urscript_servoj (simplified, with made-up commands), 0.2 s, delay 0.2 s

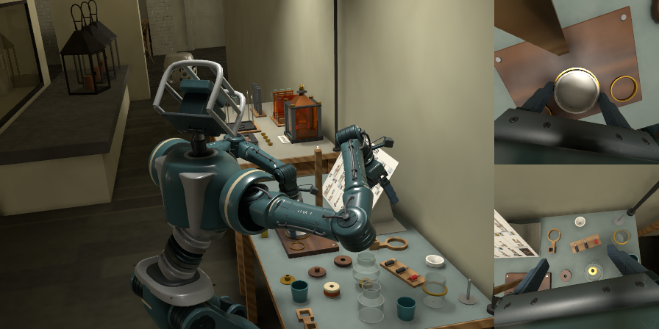R joints 108 84 -75 127 85 -100 57, 392 -379 281, 48 -15 -86, -31 -95 -1, 110. L joints 86 15 -97 109 78 -76 37, 367 -35 41, 9 -14 -99, -85 -53 0, 84. Torso joints 252. Base. Camera -712 -1252 897, 55 76 -35, 79 -61 -7
right: servoj([1.8832, 1.4679, -1.3030, 2.2084, 1.4870, -1.7373, 1.0019])
right: rq_move(0)
left: servoj([1.4934, 0.2699, -1.6915, 1.9075, 1.3538, -1.3312, 0.6523])
left: rq_move(60)
set_torso([0.252])
set_base([0.000, 0.000, 0.0000])

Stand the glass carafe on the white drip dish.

right: servoj([1.8806, 1.4898, -1.3017, 2.2171, 1.4962, -1.7279, 0.9751])
left: servoj([1.5011, 0.2706, -1.6832, 1.9109, 1.3638, -1.3386, 0.6528])
left: rq_move(42)
set_base([0.000, 0.000, -0.0001])
